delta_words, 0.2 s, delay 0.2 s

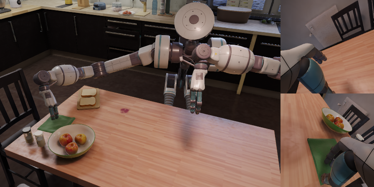R -549 915 1202, 0 100 0, 46 0 -89, 32, tips 22 32 153, 30 84 155, 6 84 155. L 282 648 971, 0 100 0, 11 0 99, 119, tips 22 14 152, 30 -130 154, 6 -130 154. Camera 937, 1 53 85, 100 -2 0

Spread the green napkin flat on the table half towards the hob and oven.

R down 1 tipaway 0 close 9t500505500i500495500m500495500 L right 0
